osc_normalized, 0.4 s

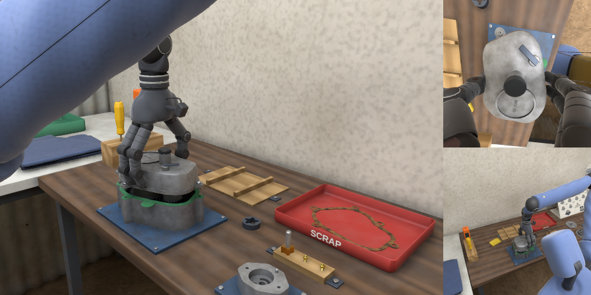R 546 -185 942, 1 1 -100, -100 7 -1, 109, tips 0 -68 177, 15 59 178, -15 67 178. Camera 17 -756 1238, 76 57 -31, 60 -80 0

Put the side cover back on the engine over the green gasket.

[0.003, 0.002, -0.059, 0.000, 0.002, 0.015, -0.23, 0.000, 0.000, 0.000, 0.000, 0.000, 0.000, 0.000, 0.000, 0.000]
